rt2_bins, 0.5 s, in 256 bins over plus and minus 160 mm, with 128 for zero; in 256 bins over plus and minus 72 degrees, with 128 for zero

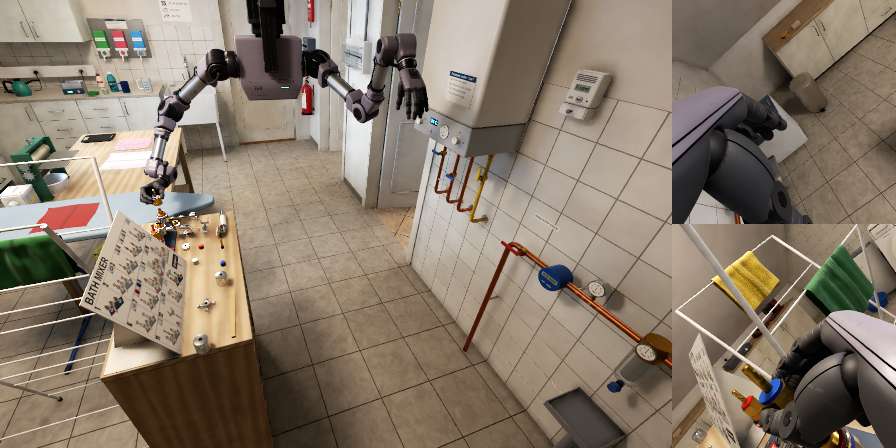R 366 -536 153, 90 41 -15, 42 -91 3, 25, tips 17 26 124, 22 65 125, 5 65 125, -12 43 56, -28 40 51. L 592 425 530, 0 0 -100, -100 0 0, 96, tips 15 12 123, 26 -105 124, 5 -106 125, -16 -106 122, -40 -102 103. Base. Camera 1658 -108 831, -80 22 -57, 25 97 3

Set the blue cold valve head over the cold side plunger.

0 128 128 107 125 129 128 229 129 128 128 128 128 128 128 128 128 128 128 128 128 128 128 128 128 128 128 128 128 0 128 128 128 128 128 128 128 128 128 128 128 128 128 128 128 128 128 128
